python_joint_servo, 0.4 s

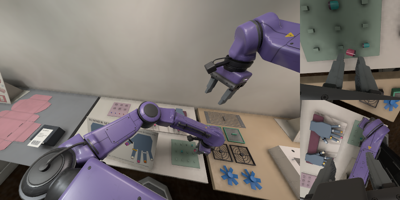R joints 138 23 62 83 97 112 -122, 498 -96 423, 0 0 -100, -71 -71 1, 60. L joints 84 -17 67 61 -61 -81 12, 429 -164 38, 0 0 -100, 100 0 0, 24. Torso joints 809. Base. Camera 124 32 705, 63 27 -73, 40 -92 0
right.servo_j([2.412, 0.401, 1.083, 1.447, 1.691, 1.960, -2.136])
right.gripper.move(0.060)
left.servo_j([1.473, -0.298, 1.164, 1.070, -1.071, -1.415, 0.202])
left.gripper.move(0.024)
torso.move(0.809)
base.move(0.000, 0.000, 0.000)

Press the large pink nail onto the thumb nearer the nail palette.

left.servo_j([1.432, -0.314, 1.142, 1.020, -1.083, -1.387, 0.165])
